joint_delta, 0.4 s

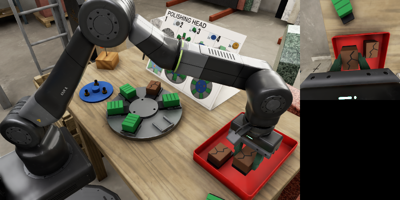R joints 42 51 56 0 73 -45, 484 -477 90, 0 0 -100, -4 100 0, 44. Torso joints 415. Base. Camera 67 -642 631, 44 63 -64, 79 -61 -6

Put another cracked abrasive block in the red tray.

R499523538504436504490 B500500500
